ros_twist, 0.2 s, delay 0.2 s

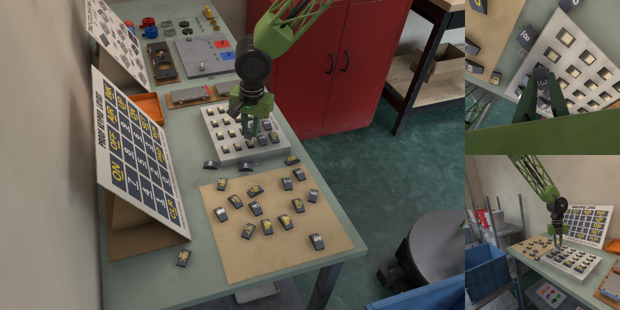R 921 -102 918, 0 1 -100, 88 -47 0, 20. Base. Camera 1039 675 1613, -6 -71 -70, -100 9 0

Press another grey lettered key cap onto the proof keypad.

twist: {linear: {x: -0.023, y: -0.214, z: -0.026}, angular: {x: 0.01, y: 0.00, z: 1.20}}
gripper: {position: 0.010}
cmd_vel: {linear: {x: 0.000, y: 0.000}, angular: {z: 0.00}}
